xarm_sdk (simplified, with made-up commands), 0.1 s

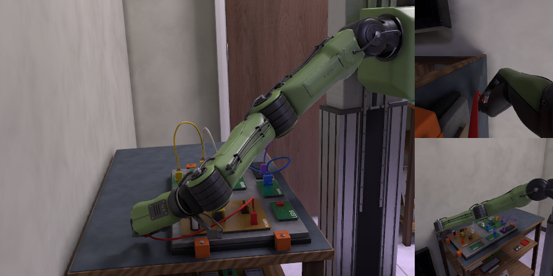R 152 -795 809, -77 1 -63, -2 -100 1, 0, tips 15 36 124, 16 58 125, 6 44 65, -10 41 57. Base. Camera 1052 -966 1271, -90 33 -27, 35 93 -5
arm.set_servo_cartesian([152.0, -794.8, 809.0, 179.1, 50.8, -1.7])
arm.set_gripper_position(3)
arm.move_thumb(15.2, 35.7, 124.0)
arm.move_index(15.8, 58.0, 125.3)
arm.move_middle(6.4, 44.0, 64.7)
arm.move_ring(-9.8, 41.5, 57.1)
base.move(0.0, 0.0, 0.0)

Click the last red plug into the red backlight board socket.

arm.set_servo_cartesian([152.1, -793.9, 832.3, 179.2, 50.7, -1.6])
arm.set_gripper_position(0)
arm.move_thumb(16.5, 48.0, 119.8)
arm.move_index(17.8, 44.0, 120.2)
arm.move_middle(6.3, 44.0, 62.7)
arm.move_ring(-9.8, 42.2, 56.4)
